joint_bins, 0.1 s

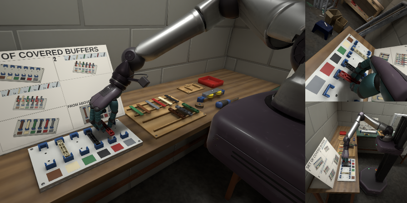R joints 23 76 59 96 -41 30 -59, 471 249 44, 1 0 -100, -12 99 0, 10, tips 15 34 124, 23 59 125, 7 59 125, -10 42 56, -22 41 51. Torso joints 749. Base. Camera -33 405 398, 74 -50 -45, -53 -85 6

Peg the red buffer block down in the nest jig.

127 128 126 129 126 125 128 0 128 128 128 128 128 128 128 128 128 128 128 128 128 128 128 128 128 128 128
